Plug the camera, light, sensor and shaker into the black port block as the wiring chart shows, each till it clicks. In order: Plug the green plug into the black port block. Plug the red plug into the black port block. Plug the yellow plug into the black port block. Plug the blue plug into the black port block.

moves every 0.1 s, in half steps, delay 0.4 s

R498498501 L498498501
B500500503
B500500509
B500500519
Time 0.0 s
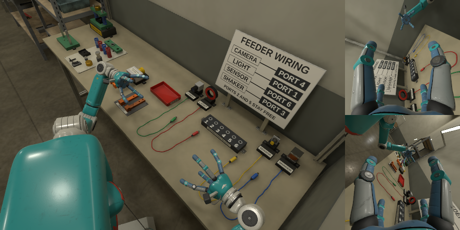C549 R523664335436507577574477563126t500427623i572500623m500572623r428500623e516694245 L459661431578507438440537428126t500573623i573500623m500427623r427500623e390707419

B500500530
B500501539
L498498501 B500502545
B500503553
R498496501 L497498499 B500504560
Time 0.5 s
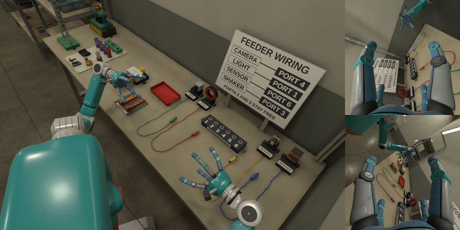C549 R522664338434507575572477566126t500427623i572500623m500572623r428500623e517694247 L454661432580507441443537426126t500573623i573500623m500427623r427500623e387707418

B500506565
B500508570
L498498501 B501510574
B500512575
R498498501 B500514574
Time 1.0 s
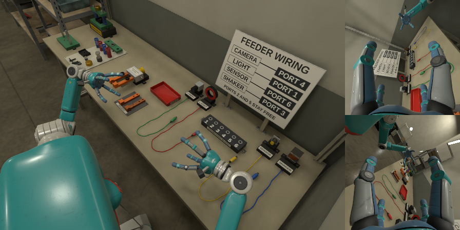C549 R512664354421507560558477578126t500427623i572500623m500572623r428500623e525694263 L428661434590507458458537417126t500573623i573500623m500427623r427500623e367707408

B499517574
B499519575
B499522574
B500524574
B501527570
